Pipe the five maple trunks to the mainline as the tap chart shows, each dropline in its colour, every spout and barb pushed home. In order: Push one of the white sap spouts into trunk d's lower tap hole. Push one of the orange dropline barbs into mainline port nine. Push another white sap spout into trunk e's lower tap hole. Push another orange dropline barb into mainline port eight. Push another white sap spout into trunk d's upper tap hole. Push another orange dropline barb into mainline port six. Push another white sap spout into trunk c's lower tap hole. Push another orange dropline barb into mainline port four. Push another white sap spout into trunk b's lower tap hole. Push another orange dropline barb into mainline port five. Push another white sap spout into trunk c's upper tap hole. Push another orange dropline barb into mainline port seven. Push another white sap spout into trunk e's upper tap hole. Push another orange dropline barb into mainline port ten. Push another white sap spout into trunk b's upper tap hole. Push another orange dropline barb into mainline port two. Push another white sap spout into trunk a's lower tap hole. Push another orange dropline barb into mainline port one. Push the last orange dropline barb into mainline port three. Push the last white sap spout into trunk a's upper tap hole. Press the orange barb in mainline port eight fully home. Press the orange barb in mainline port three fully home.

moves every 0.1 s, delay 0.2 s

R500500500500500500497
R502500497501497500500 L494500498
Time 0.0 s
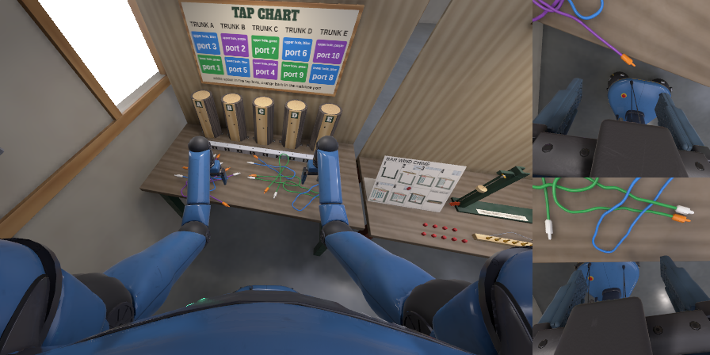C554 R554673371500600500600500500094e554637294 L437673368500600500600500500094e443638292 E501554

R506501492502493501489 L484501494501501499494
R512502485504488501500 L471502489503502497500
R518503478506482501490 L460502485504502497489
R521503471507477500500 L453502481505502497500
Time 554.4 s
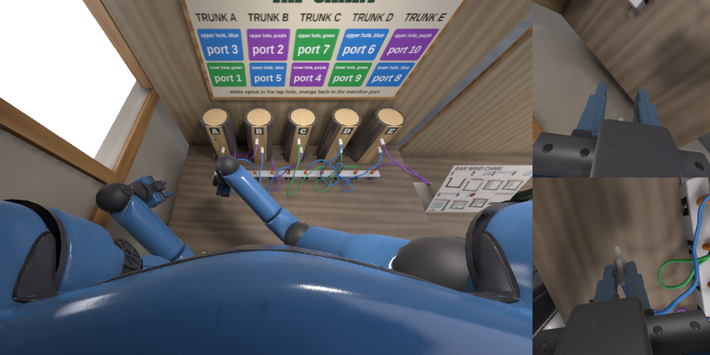C562 R453678325475597503514501599015e525642271 L404655317498587550554543427036e449650240 E500562

R498492522501527508500
R499492522501527508500
R499492522501526509500
R498492522500526510500
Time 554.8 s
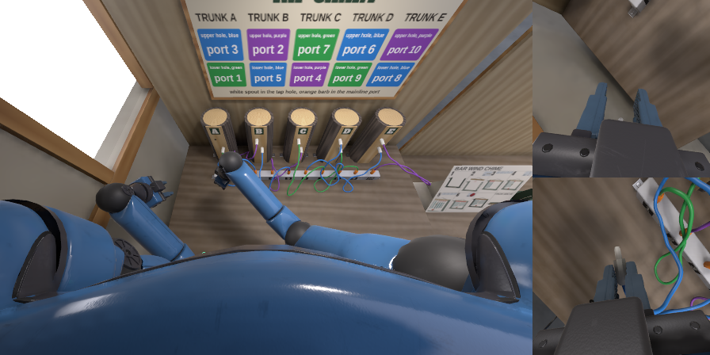C562 R453675335469594516553503585015e526642272 L404655317498587550554543427036e449650240 E500562

R499492522500526511500
R499491523500525512500
R499492523499525513500
R499492524498524514500
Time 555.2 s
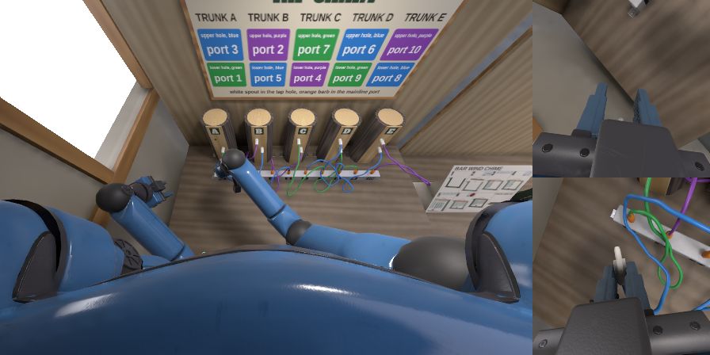C562 R452671345464588529581514558015e527642273 L404655317498587550554543427036e449650240 E500562

R499492525498523514500
R500494529498522514500
R500497534498520513500
R499500536499515511500
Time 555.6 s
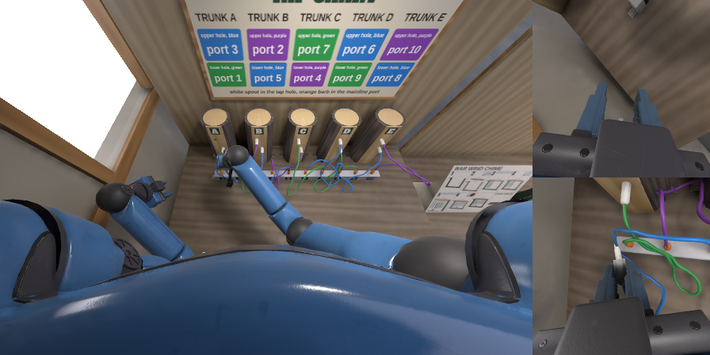C562 R451668356459582541591534525015e527641275 L404655317498587550554543427036e449650240 E500562

R500502534499511508500
R500503528499508506500
R500502520500505504500
R500501509500502502500
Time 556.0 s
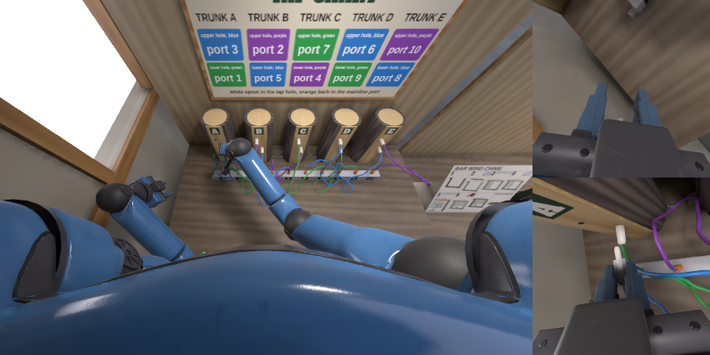C562 R451668371456576548588548504015e526638281 L404655317498587550554543427036e449650240 E500562

hold
hold
R500499500
hold
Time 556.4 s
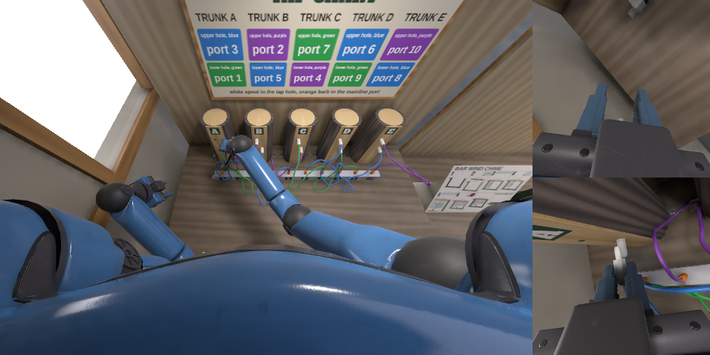C562 R450669375455575549586550501015e525637284 L404655317498587550554543427036e449650240 E500562

hold
hold
hold
hold
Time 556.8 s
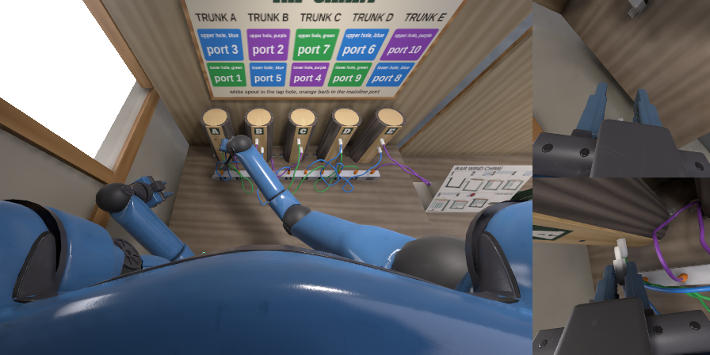C562 R450669375456575549586550501015e525636284 L404655317498587550554543427036e449650240 E500562

hold
hold
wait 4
R491499500501501500500
R481498501502501500500
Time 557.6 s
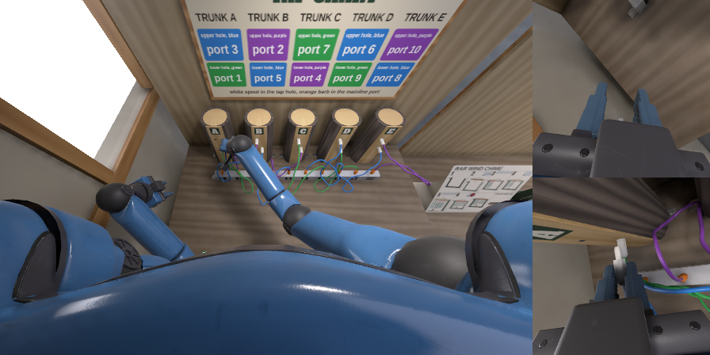C562 R450669375456575549586550501015e525636284 L404655317498587550554543427036e449650240 E500562

R474497502502501499500
R471496503502502500500
R477497506502501500500
R487498509
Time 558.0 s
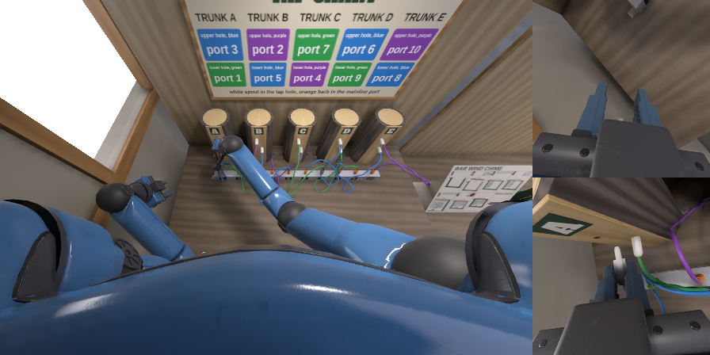C562 R442668376457574551587550501015e520634285 L404655317498587550554543427036e449650240 E500562

R495498510501500500500
R500499510
R501499510
R501500509
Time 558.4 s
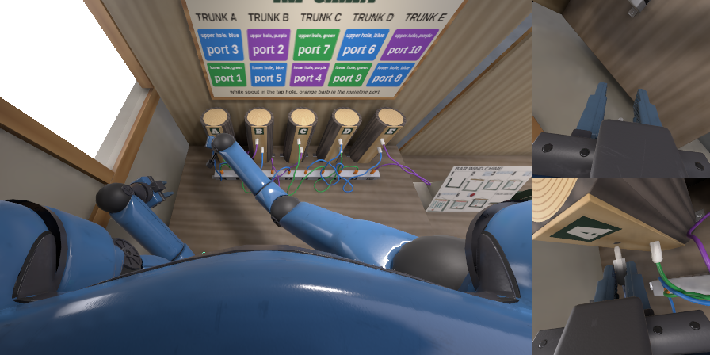C562 R436667379457573553587550501015e515629289 L404655317498587550554543427036e449650240 E500562

hold
R500499504
hold
hold
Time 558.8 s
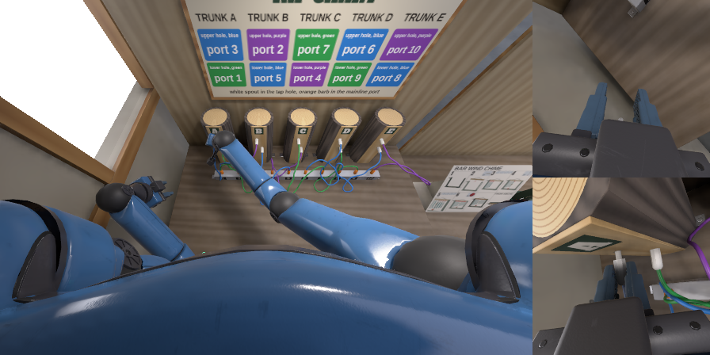C562 R436667382457574552587550501014e514627292 L404655317498587550554543427036e449650241 E500562

R500499506
R500499510
R500500511
R500499512
R500500515
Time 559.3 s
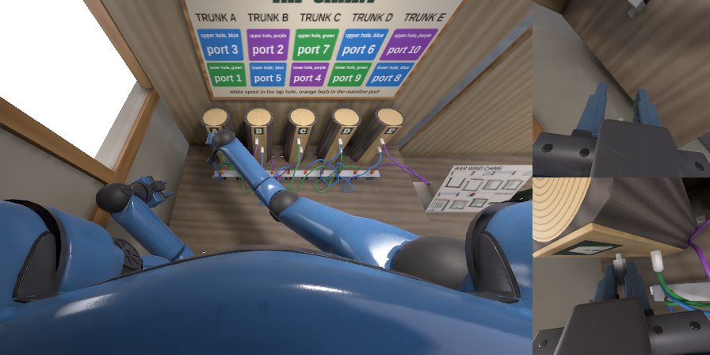C562 R436667383457574552587550501014e514626293 L404655317498587550554543427036e449650241 E500562

R500500517
R499501518
hold
hold
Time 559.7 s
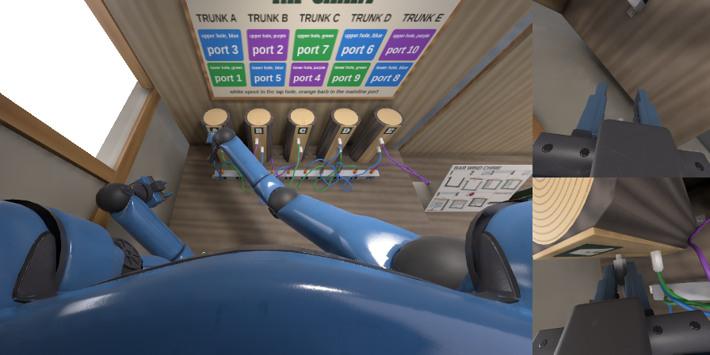C562 R436667385457575551587549501014e513625296 L404654318498587550554543428036e449651243 E500562

hold
R500500514
R500500512
R500499509
